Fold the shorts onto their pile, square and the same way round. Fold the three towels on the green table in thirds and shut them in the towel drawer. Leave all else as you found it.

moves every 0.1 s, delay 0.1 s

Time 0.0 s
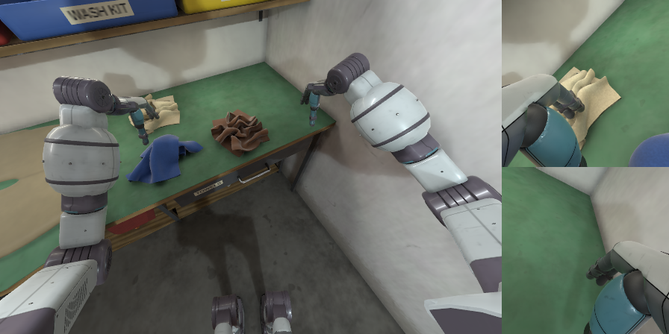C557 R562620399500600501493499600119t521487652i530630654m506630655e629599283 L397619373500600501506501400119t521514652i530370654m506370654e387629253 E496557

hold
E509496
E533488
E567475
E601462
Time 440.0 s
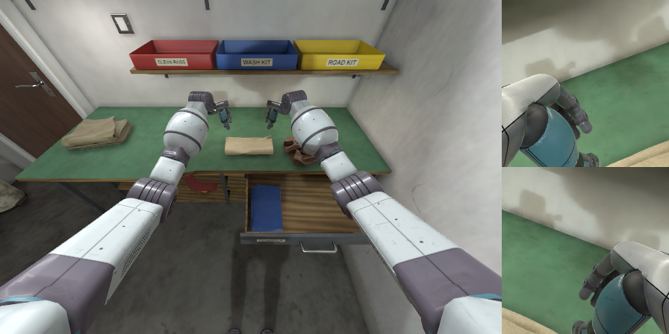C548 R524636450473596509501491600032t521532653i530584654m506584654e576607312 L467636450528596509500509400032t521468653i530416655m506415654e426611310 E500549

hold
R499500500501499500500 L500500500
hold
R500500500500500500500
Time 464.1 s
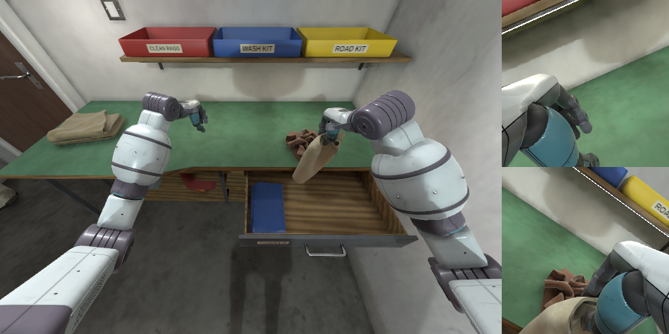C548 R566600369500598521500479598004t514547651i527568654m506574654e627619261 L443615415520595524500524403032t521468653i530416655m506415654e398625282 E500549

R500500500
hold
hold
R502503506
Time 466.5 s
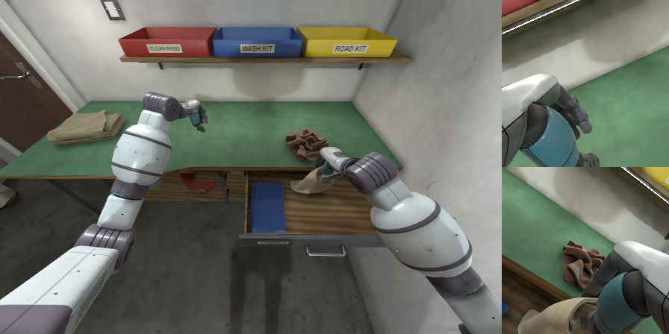C548 R568630354500597524500476597004t514547651i527568654m506574655e631627230 L443615415520595524500524403032t521468653i530416655m506415654e398625281 E500549

R498515480498500500500
R498515480497500500500
R499516481497500500500
R499517481497500500500
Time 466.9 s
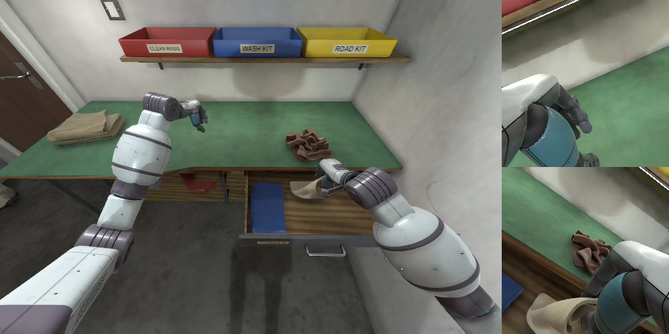C548 R567636345500598521500479598004t514547651i527568654m506574654e632627221 L443615415520595524500524403032t521468653i530416655m506415654e398625281 E500549

R498517481
R499517481497501500500
R499518481
R499518482497500500500
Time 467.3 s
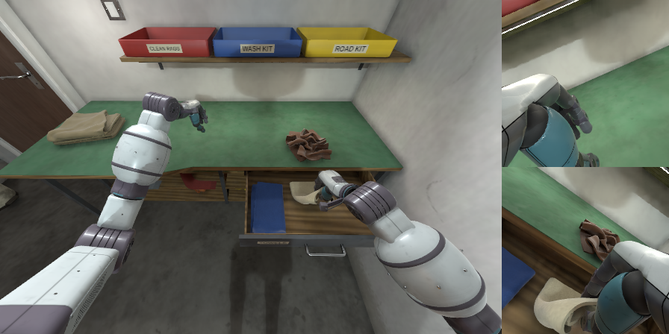C548 R567644337500598518500482598004t514547652i527568654m506574654e632628213 L443615415520595524500524403032t521468653i530416655m506415654e398625282 E500549

R499519483497500500500
R499518483497500500500
R499519483497500500500i502479491
R499520484496500500500
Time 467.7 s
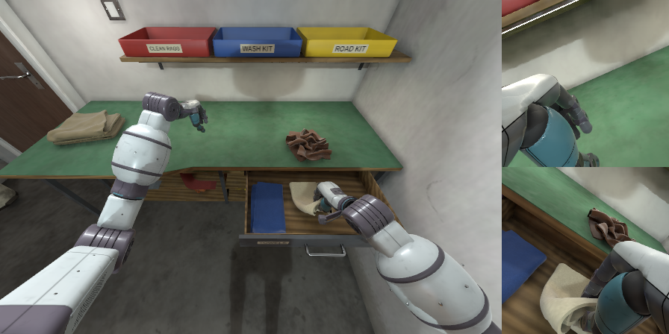C548 R566652329500599514500486599004t514547652i526568654m506574654e632627205 L443615415520595524500524403032t521468653i530416655m506415654e398625281 E500549

R499520486496500500500
R499519488496500500500t512532487
R499517489497500500500
R500513492497500500500
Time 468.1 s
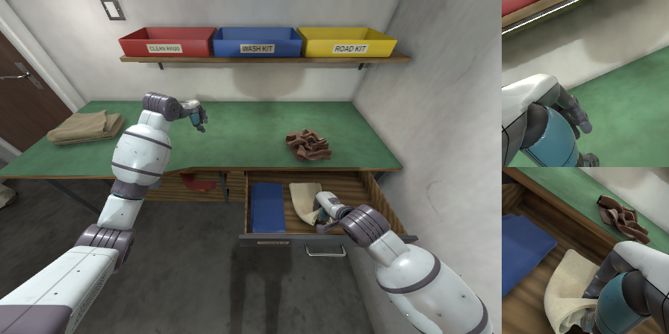C548 R566660324500600509500491600004t513546652i525568654m506574654e632627199 L443615415520595524500524403032t521468653i530416655m506415654e398625281 E500549

R500509495
hold
R500502499
hold
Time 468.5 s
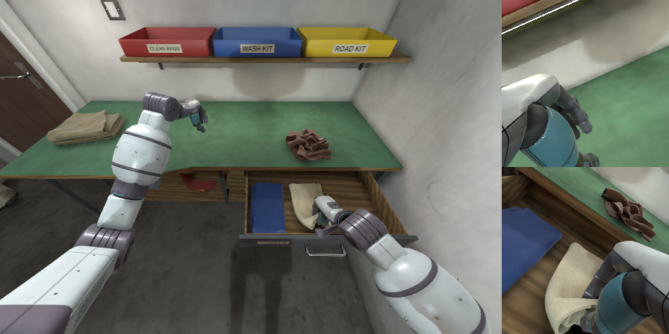C548 R566663322500600507500493600004t513546652i525567654m506573654e631627197 L443615415520595524500524403032t521468653i530416655m506415654e398625281 E500549

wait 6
R500500502t511529489i503482492m500490496
R500500503t510512496i503495497m500499498
R500500504t509493501i503511500m500508500
R500499504t508486501i503516500m500511500
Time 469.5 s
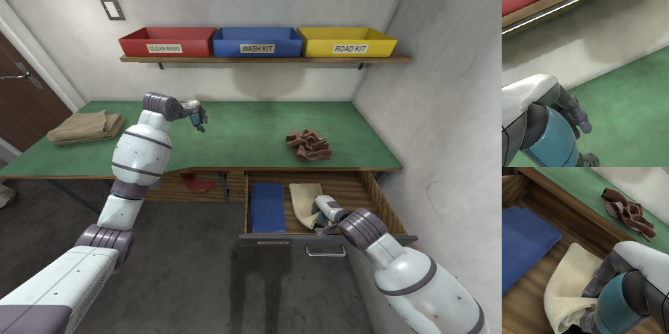C548 R566663322500600507500493600006t514546652i527569654m506575654e631628198 L443615415520595524500524403032t521468653i530416655m506415654e398625281 E500549

R500499504t507484501i503516500m500510500
R500499504t503487501i502512501
R500500504t501496500i501503500m500501500
R500500504t499500500i500499500
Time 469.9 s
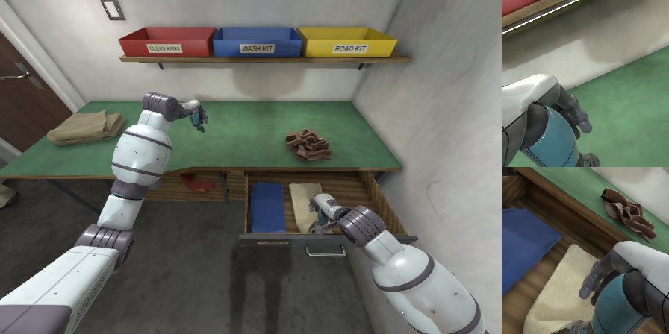C548 R566663324500600507500493600036t522530653i530587654m506586654e631628200 L443615415520595524500524403032t521468653i530416655m506415654e398625282 E500549

R500500503t499502500
hold
hold
hold
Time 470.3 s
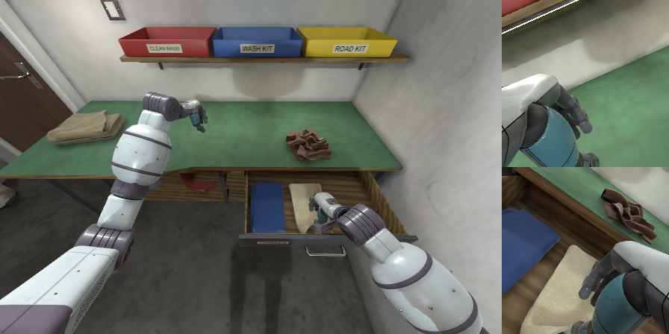C548 R566663325500600507500493600033t522531653i530585654m506585654e631629201 L443615415520595524500524403032t521468653i530416655m506415654e398625281 E500549

hold
hold
hold
R500493498e505496502
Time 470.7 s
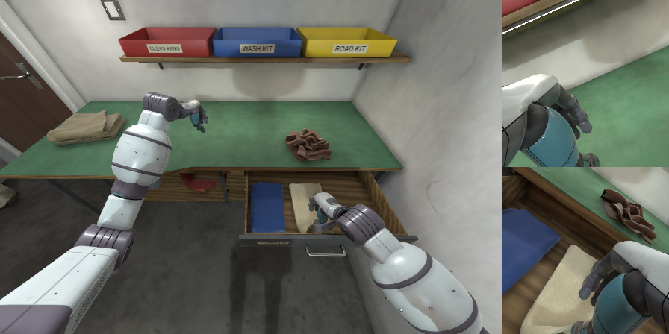C548 R566663325500600507500493600033t522531653i530585654m506585654e631629201 L443615415520595524500524403032t521468653i530416655m506415654e398625282 E500549

R500485496
R500477493
R501473490499500500500
R502471489
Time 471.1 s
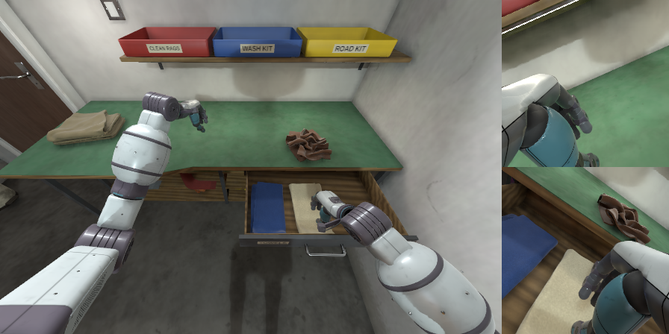C548 R566656323500600507500493600033t522531653i530585654m506585654e633626201 L443615415520595524500524403032t521468653i530416655m506415654e398625281 E500549

R503473492498500500500
R506476500498499500500
R510478508499498500500
R515479516
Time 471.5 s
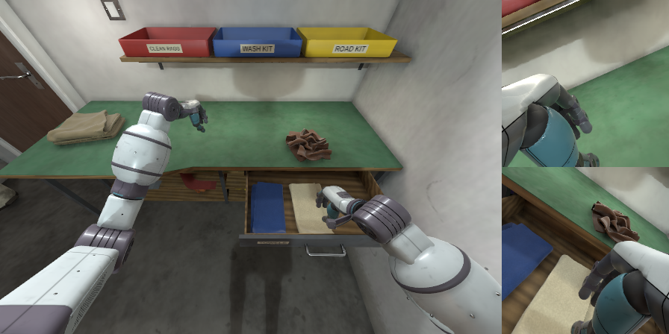C548 R568645321500600505499495600033t522531653i530585654m506585654e637623203 L443614415520595524500524403032t521468653i530416655m506415654e398625282 E500549

R518480520500499500500
R520481524500498500500
R521483526
R521486527500498500500
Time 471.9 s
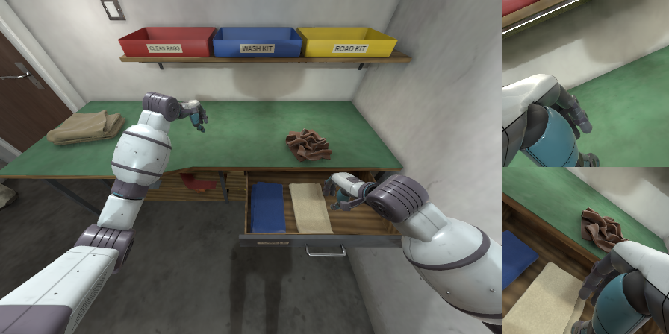C548 R575637330500600505497495600033t522531653i530585654m506585654e642617211 L443615415520595524500524403032t521468653i530416655m506415654e398625282 E500549

R519489526
R517491525500498500500
R516492525500497500500
R515494525501497500500
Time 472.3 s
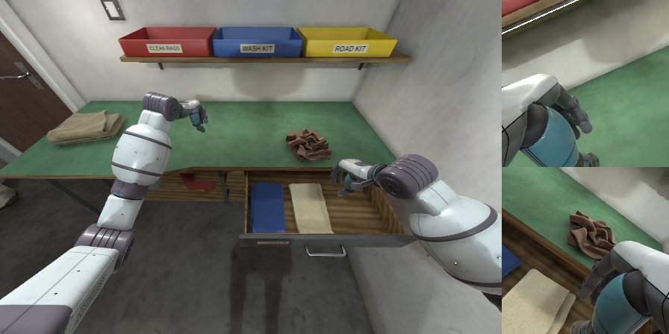C548 R583632341500600505494495600033t522531653i530585654m506585654e646613219 L443615415520595524500524403032t521468653i530416655m506415654e398625282 E500549

R515495526501497500500
R515495526500497500500
R515495528500497500500
R514496529501497500500
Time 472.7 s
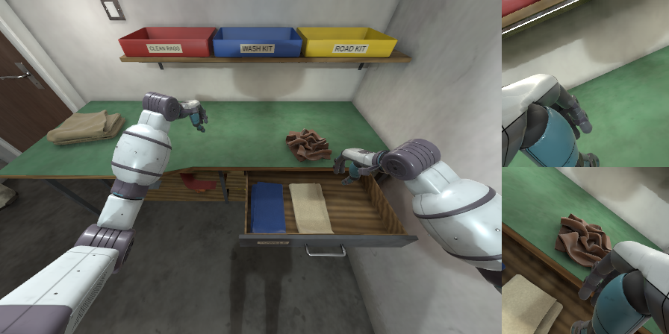C548 R590630352500600504489496599033t522531653i530585654m506585654e647610226 L443614415520595524500524403032t521468653i530416655m506415654e398625282 E500549

R513496529501497500500
R512497527501497500500
R510498524501497500500
R507500518
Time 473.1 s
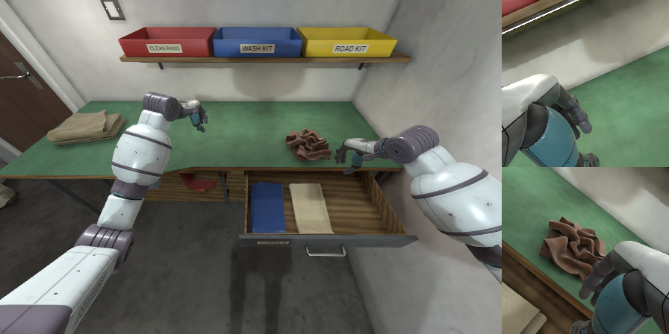C548 R595628363499600505484495599033t522531653i530585654m506585654e646609235 L443615415520595524500524403032t521468653i530416655m506415654e398625281 E500549

R505499512
R503500506500500500500
hold
hold
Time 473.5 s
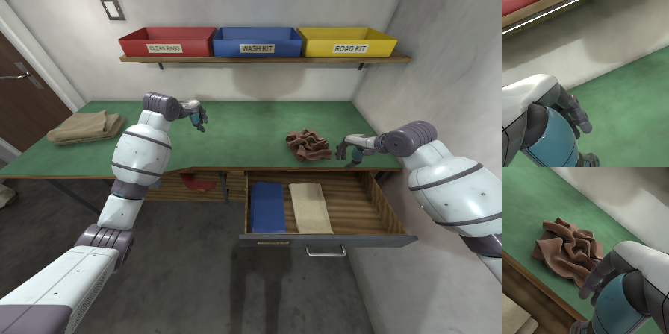C548 R597628368499600505483495598033t522531653i530585654m506585654e645609239 L443615415520595524500524403032t521468653i530416655m506415654e398625282 E500549

R500500500
R500500500501500500500t500497500i499503500m500503500 L501500500
R500502501502501500500t500494500i499506500m500506500 L507500497501501501500
R499504502504502501500t500491500i500509500m500509500 L514499494502502502500
R499506503507502501500t500489500i500510500m500511500 L521498491503502503500
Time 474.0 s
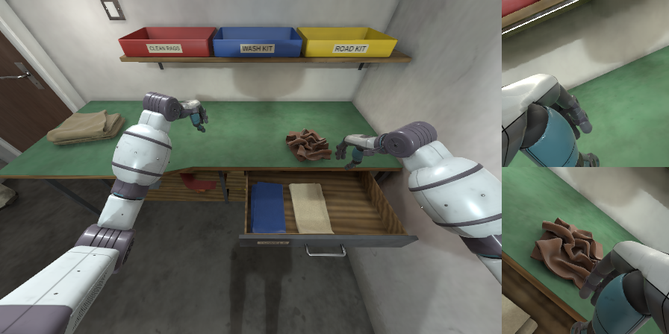C548 R597628368499600506484494598038t521529653i530588654m506587654e645609238 L444615415520595524499525403032t521468653i530416655m506415654e399625281 E500549

R498508504509503501500t500488500i500511500m500511500 L526497489503502504500
R498508505509504501500t500488500i500511500m500511500 L529499487503502504500
R498509505509504501500t500488500i500512500m500511500 L530499487504503504500
R498509505509504500500t500489500i500511500m500512500 L529499487504503504500
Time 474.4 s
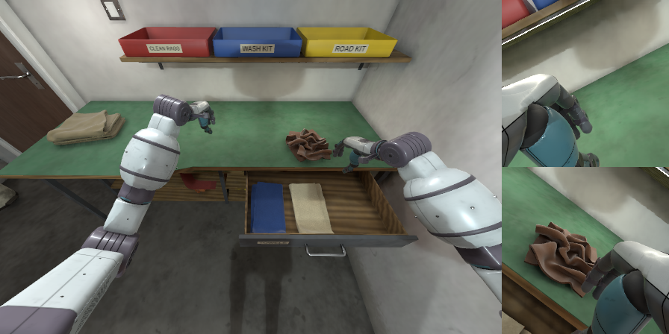C548 R596631371498598517488483598065t521515653i530601654m506601654e643614234 L454614411516595528495529404032t521468653i530416655m506415654e402628280 E500549

R498509505509504500500t500489500i500511500m500512500 L529499488503503504500
R497508505509504501500t500489500i500511500m500511500 L529500488503503504500
R497509505510504501500t500491500i500509500m500508500 L530500487503503504500
R497508505510504501500 L529500487503502504500
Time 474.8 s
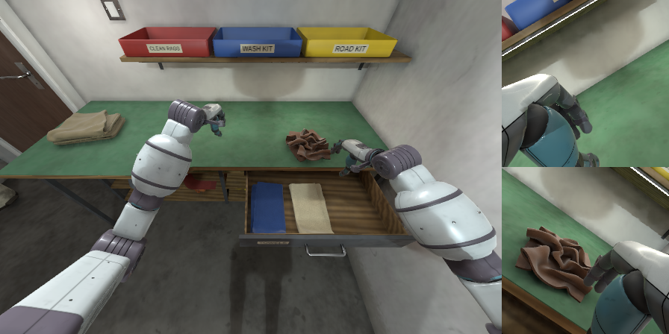C548 R595635373498596530494470595093t521502653i530615654m506615654e638621228 L466613405511594533489534407032t521468653i530416655m506415654e406631279 E500549

R497508504509504500500 L529500487504502504500
R497508505508503500500 L529500488503503503500
R497509506508502500500 L528500488503504502500
R498508506507501500500 L528501488502505500500
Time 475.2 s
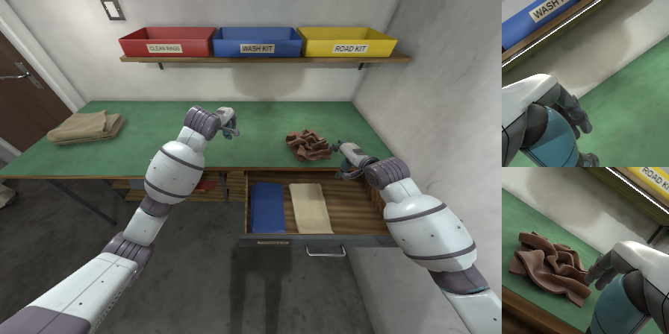C548 R594638376499591542499458591103t521496653i530620654m506619654e630629224 L478613400507593537484538409032t521468653i530416655m506415654e411634278 E500549

R498509506506500500500 L528502488502505499500
R498508506507500500500 L528501488502505499500
R498508506507500500500 L527502487502505499500
R497507505506500500500 L527502487502505499500e506504496
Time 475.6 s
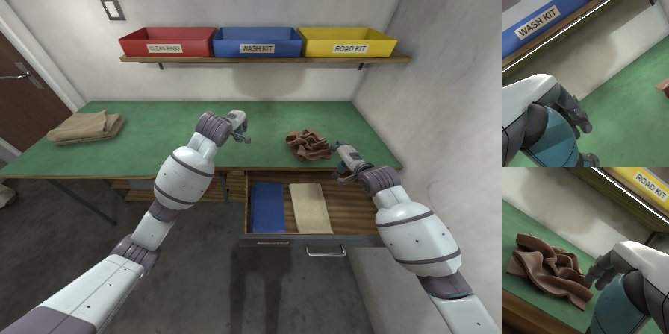C548 R593641379499586550500450586103t521496653i530620654m506619654e624634221 L490614395510591540478541411032t521468653i530416655m506415654e415636276 E500549

R497507506506500500500 L528503488503505499500
R497508506506500500500 L528503488503505499500
R497509506506500500500 L528504488502505499500
R497507505506500500500 L525503489502505499500
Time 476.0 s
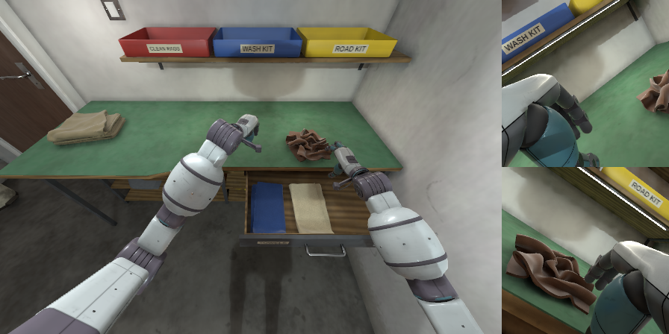C548 R592644382499582558500442582103t521496653i530620654m506619654e619638219 L502615390514590542472545415032t521468653i530416655m506415654e418638274 E500549

R497506504505500500500 L521503490501504499500
R498504503504500500500 L516502493501503500500
R499503503503500500500 L511500495501502500500
L506501498
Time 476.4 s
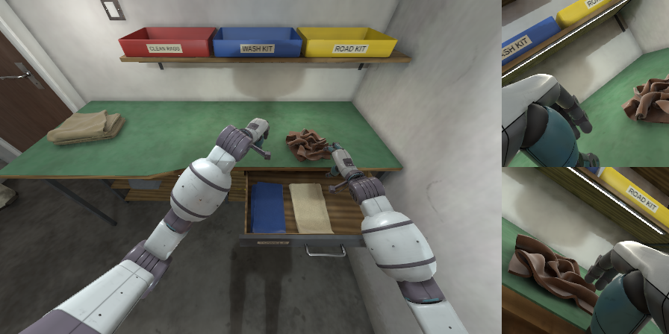C548 R591646384499577563500437577103t521496653i530620654m506619654e614641218 L511616386517589543468547418032t521468653i530416655m506415654e422640273 E500549

hold
L500500500
hold
hold
R501504497
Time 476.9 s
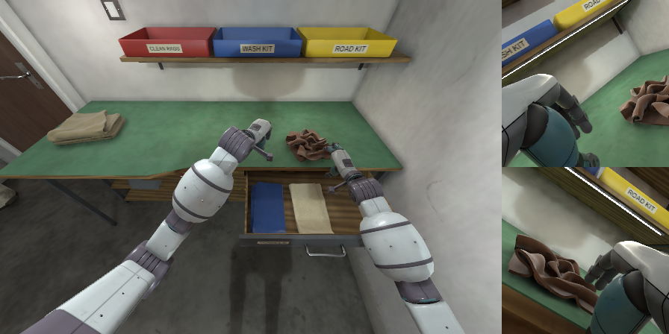C548 R591647384499576564500436576103t521496653i530620654m506619654e613642218 L513616385517588544467547418032t521468653i530416655m506415654e423640272 E500549

R502508495500501500500
R503511496
R502511498
R501512500
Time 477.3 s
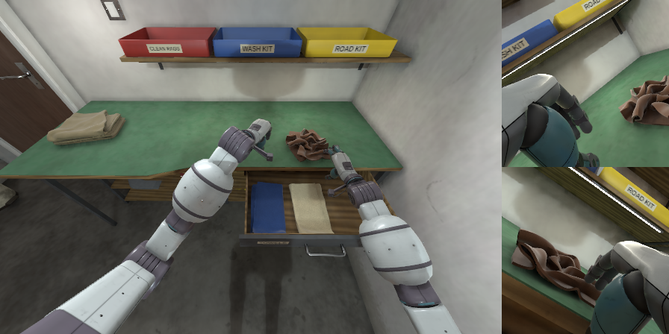C548 R592650383500576564500436576103t521496653i530620654m506619654e612643216 L513616385517588544467547418032t521468653i530416655m506415654e423640273 E500549

R501511501
R501507501
hold
hold
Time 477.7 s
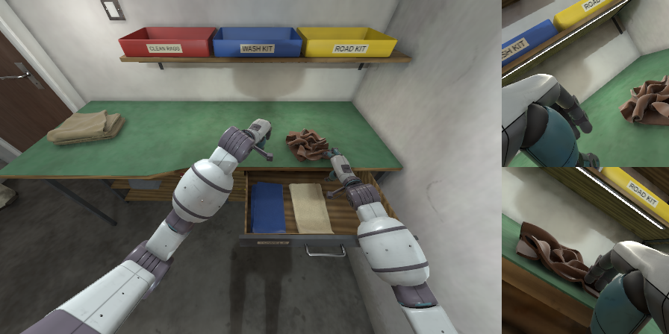C548 R592654383500576564500436576103t521496653i530620654m506619654e611643216 L513616385517588544467547418032t521468653i530416655m506415654e423640272 E500549

hold
R500500500
R500501500
hold
R500501500
R500501500
R500502500
